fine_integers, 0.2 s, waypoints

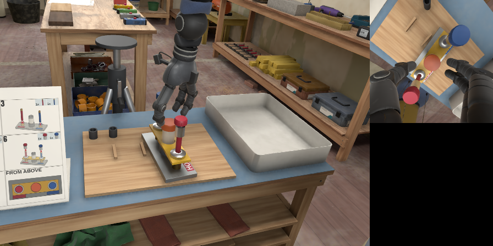R 738 -20 164, 14 3 -99, 30 -95 1, 70, tips 0 -48 176, 15 45 176, -15 45 176. Camera 131 467 582, 65 -58 -50, -62 -78 9
73795,-2010,16375,-30845,-4817,-2269,7036,0,-4782,17635,1517,4501,17599,-1517,4507,17633

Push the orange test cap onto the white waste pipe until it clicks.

72398,-2463,21665,-30867,-4808,-2220,7476,0,-4900,17690,1517,4882,17742,-1517,4894,17758
